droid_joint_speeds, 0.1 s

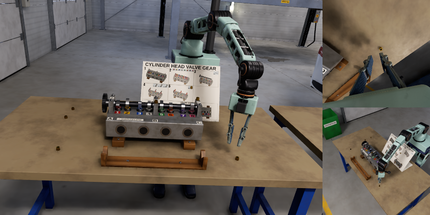R joints -7 71 3 48 -8 57 41, 719 88 889, 8 -5 -100, 48 88 0, 27. Torso joints 446. Base. Camera 1587 -290 1387, -92 8 -39, 5 100 7

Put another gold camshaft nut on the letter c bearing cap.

[0.01, 0.26, 0.17, -0.21, -0.12, -0.10, -0.76, 0.81, 0.001, 0.000, 0.000, 0.00]
